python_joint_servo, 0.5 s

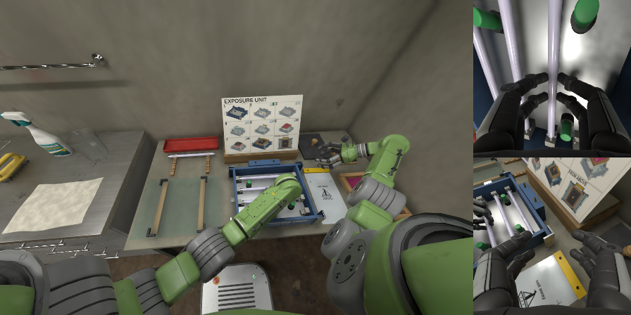R joints 48 34 39 18 97 -131 37, 565 -457 170, 38 66 -64, 86 -50 0, 62, tips 18 -39 146, 18 39 147, -18 39 147, -18 -39 147. L joints -56 2 59 33 21 -105 89, 417 -201 45, 26 0 -97, -97 0 -26, 11, tips 19 14 146, 18 -13 146, -18 -13 145, -18 14 146. Torso joints 748. Base. Camera 110 -10 769, 63 -5 -78, -8 -100 0
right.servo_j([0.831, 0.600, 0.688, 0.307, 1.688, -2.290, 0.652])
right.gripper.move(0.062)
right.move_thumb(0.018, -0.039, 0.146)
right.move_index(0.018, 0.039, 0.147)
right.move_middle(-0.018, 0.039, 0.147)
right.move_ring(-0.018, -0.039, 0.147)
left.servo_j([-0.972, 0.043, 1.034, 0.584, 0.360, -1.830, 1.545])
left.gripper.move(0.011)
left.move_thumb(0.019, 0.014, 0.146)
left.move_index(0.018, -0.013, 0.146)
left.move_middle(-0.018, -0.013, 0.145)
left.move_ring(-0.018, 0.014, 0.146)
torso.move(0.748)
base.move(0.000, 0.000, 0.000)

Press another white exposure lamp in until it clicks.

right.servo_j([0.830, 0.602, 0.685, 0.308, 1.686, -2.288, 0.650])
right.move_thumb(0.018, -0.038, 0.146)
right.move_index(0.018, 0.039, 0.146)
left.servo_j([-0.972, 0.040, 1.043, 0.586, 0.365, -1.840, 1.548])
left.gripper.move(0.000)
left.move_thumb(0.019, 0.006, 0.143)
left.move_index(0.018, -0.003, 0.142)
left.move_middle(-0.018, -0.005, 0.143)
left.move_ring(-0.018, 0.003, 0.142)
